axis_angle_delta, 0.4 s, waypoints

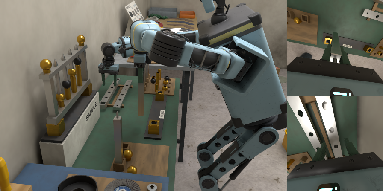R 680 -166 73, 0 -1 -100, 100 1 0, 58. L 439 166 255, 0 0 -100, 2 -100 0, 25. Base. Camera 264 1279 718, 13 -89 -44, -99 -15 0

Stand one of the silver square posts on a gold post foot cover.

right position: 0.0 0.0 0.0; rotation: 0.52 -0.82 0.23 0.1
left position: -2.9 -14.6 0.2; rotation: -0.99 -0.08 -0.12 0.2; gripper: 0.0
base: 0.0 0.0 0.0
